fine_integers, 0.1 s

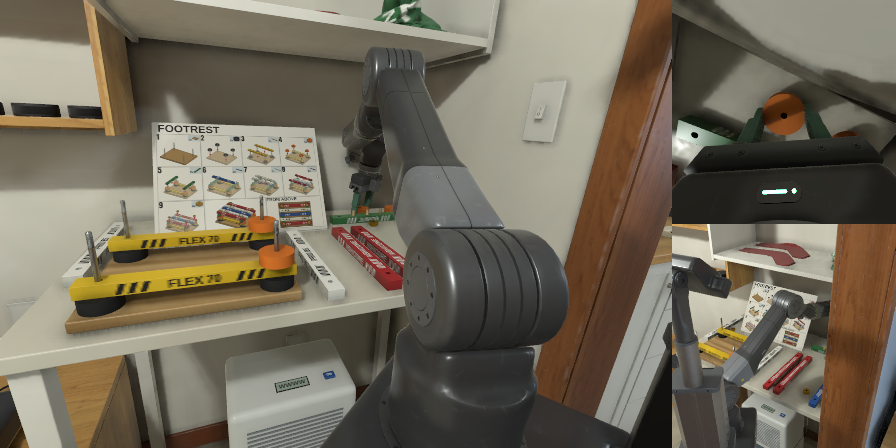R 528 -567 15, 17 -2 -99, -9 -100 0, 54. Base. Camera 12 324 286, 54 -79 -30, -82 -58 4
52802,-56667,1495,31190,-1412,2640,5364,0,0,0

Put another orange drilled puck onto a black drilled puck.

52856,-56628,1476,31201,-1414,2625,1364,-1,17,-2
